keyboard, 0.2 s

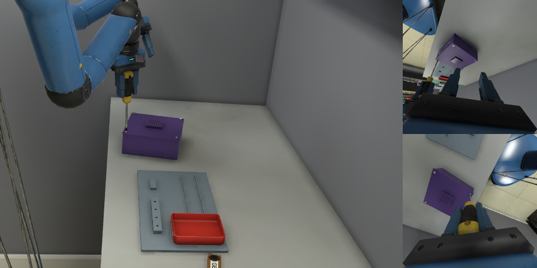R -158 523 1463, 4 99 14, -76 12 -63, 31. L -140 488 1739, 40 80 -44, 82 -9 57, 44. Base. Camera 735, 4 40 92, 99 -11 0

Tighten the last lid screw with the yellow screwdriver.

R> x31
